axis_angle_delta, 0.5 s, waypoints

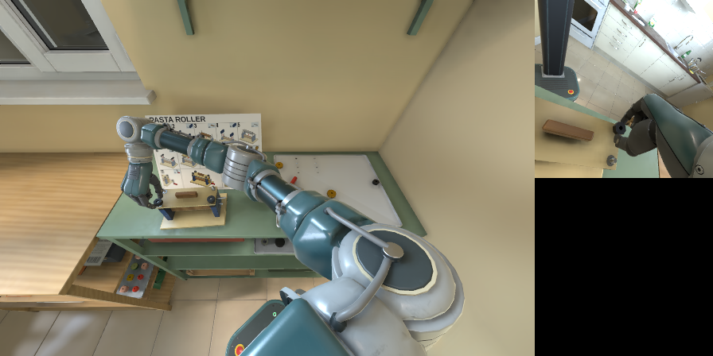R 583 32 128, 1 -1 -100, -67 74 -1, 11, tips 15 29 124, 15 67 126, 7 43 74, -10 40 66, -21 39 60. Base. Head -39 50. Camera 115 -49 618, 50 -40 -77, -63 -78 0

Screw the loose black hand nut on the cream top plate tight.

position: -0.2 -0.2 -0.3; rotation: 0.00 -0.01 -1.00 38.7; gripper: 0.0; thumb: 0.1 0.9 -0.3; index: 0.2 -0.9 -0.3; middle: 0.0 0.0 -0.5; ring: 0.0 0.0 -0.5; little: 0.1 0.1 -0.4
base: 0.0 0.0 0.0
